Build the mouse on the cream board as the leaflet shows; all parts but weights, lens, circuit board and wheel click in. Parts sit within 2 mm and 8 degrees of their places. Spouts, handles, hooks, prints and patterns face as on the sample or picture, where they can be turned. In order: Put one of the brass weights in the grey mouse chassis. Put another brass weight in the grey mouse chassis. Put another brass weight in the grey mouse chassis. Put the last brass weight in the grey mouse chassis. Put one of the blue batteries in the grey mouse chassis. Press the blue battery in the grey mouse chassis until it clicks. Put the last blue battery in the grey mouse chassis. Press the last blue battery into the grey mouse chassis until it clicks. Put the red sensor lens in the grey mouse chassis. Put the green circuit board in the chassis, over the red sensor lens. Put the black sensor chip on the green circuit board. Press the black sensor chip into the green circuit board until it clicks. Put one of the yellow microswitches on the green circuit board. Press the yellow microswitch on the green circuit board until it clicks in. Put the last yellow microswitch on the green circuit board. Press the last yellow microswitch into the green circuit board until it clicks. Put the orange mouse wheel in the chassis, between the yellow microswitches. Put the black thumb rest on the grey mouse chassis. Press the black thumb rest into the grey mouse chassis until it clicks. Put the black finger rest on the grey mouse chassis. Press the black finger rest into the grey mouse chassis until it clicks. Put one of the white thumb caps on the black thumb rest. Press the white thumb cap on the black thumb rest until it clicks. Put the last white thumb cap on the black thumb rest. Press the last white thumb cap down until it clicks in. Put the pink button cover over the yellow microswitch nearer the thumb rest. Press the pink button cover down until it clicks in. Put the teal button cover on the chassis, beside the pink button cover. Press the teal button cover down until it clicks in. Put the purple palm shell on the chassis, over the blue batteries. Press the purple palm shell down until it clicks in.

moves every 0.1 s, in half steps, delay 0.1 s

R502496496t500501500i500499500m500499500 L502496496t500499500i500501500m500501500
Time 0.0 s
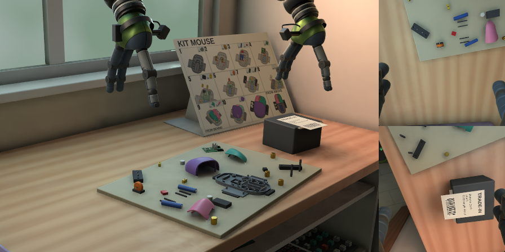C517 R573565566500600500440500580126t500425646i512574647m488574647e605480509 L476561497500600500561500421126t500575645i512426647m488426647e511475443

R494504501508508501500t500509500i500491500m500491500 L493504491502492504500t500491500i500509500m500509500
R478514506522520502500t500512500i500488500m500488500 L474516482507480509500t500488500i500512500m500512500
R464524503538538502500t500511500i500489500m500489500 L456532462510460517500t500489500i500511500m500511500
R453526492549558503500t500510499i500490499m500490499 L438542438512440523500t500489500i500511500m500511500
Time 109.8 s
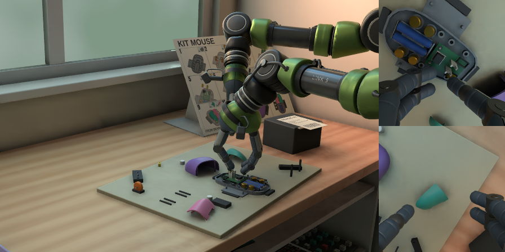C517 R531595563500600500510500600071t500456646i512543646m488543647e614532553 L531607522501599514401499515013t500515645i512485647m488485646e596541440

L506526495
Lt500504502
L508522495t500505503
L506510495t500506504
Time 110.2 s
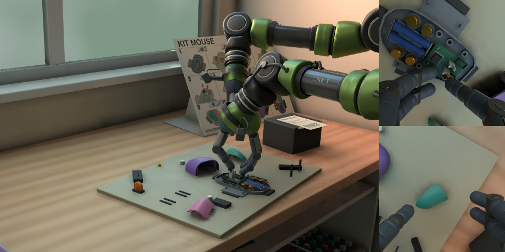C517 R531595563500600500510500600071t500456646i512543646m488543647e614532553 L531608522500599515401498515011t500513643i512485647m488485646e596541440

L506498497t500507504
R502498500 L506486497t500507504
L504476500t500507504
L502478500
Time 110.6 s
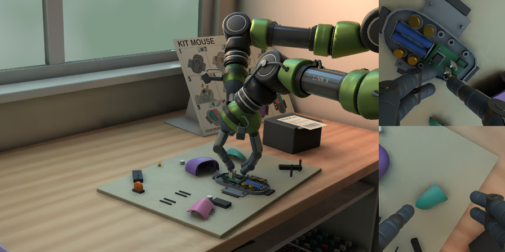C517 R531595563500600500510500600071t500456646i512543646m488543647e614533553 L531607522501599514401499515014t500516646i512485647m488485646e596541440

Lt500499500
L502494498t500496498
hold
hold
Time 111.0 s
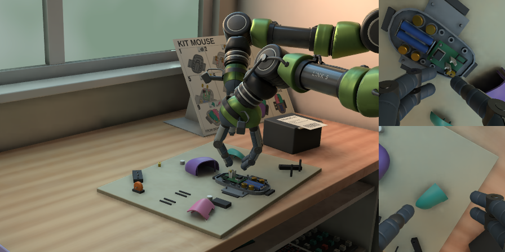C517 R531595563500600500510500600071t500456646i512543646m488543647e615533553 L532604522502599514401500515017t500519647i512485647m488485646e596541440

L502506500500502500500
L504512500
L504518500
L504518500
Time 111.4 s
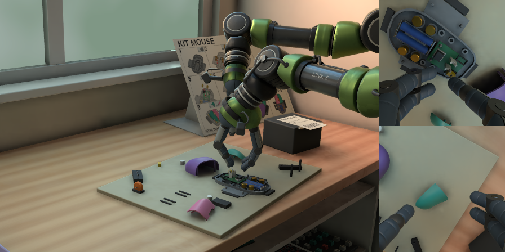C517 R531595563500600500510500600071t500456646i512543646m488543647e615533553 L532605522502599514401500516015t500517646i512485647m488485646e596541440

L502518500
L504518498
L506524497
L506528497
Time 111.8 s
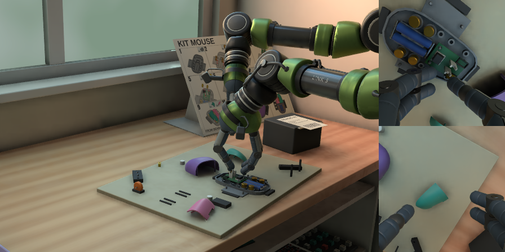C517 R531595563500600500510500600071t500456646i512543646m488543647e614533553 L532607522501599514401499516013t500515645i512485647m488485646e596541440

L506528495
L508524495t500504502
L508512495t500505503
L508498495t500506504
